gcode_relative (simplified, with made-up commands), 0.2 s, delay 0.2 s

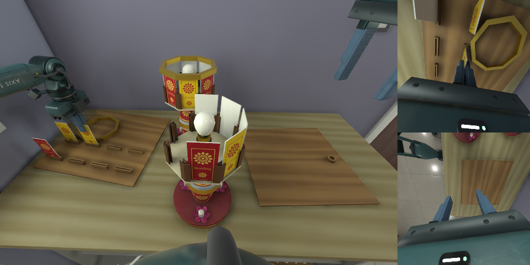R 382 -211 372, 0 0 -100, 93 37 0, 56. L 524 466 101, 0 0 -100, 100 -9 0, 1. Base. Head 6 41. Camera 113 9 482, 75 8 -66, 11 -99 0

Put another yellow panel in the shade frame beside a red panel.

T2 G91 G1 X-1.4 Y-6.3 Z19.6 A0.0 B0.0 C-1.5 S0.1
